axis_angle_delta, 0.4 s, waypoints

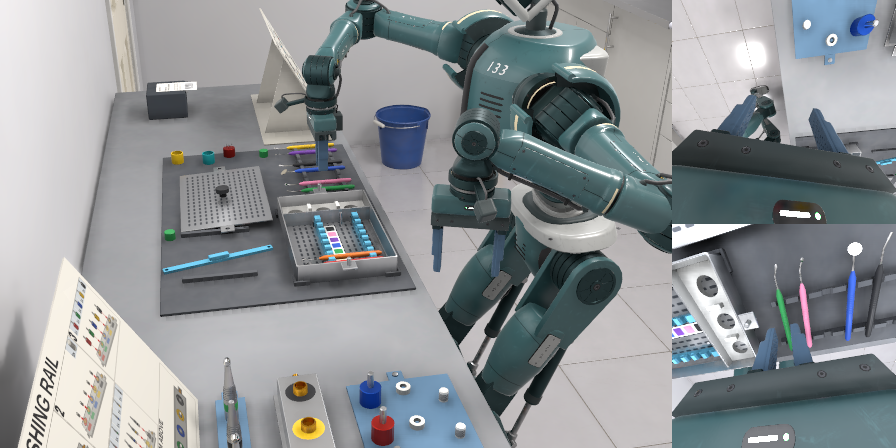R 415 -184 87, 0 1 -100, 1 -100 -1, 20. L 293 442 172, 0 0 -100, 94 -34 0, 75. Base. Camera 660 1443 785, -15 -88 -46, -99 17 -1

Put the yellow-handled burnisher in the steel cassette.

right position: -0.1 -16.6 -0.1; rotation: -0.89 0.43 -0.17 0.3
left position: 0.0 0.0 0.0
base: 0.0 0.0 0.0
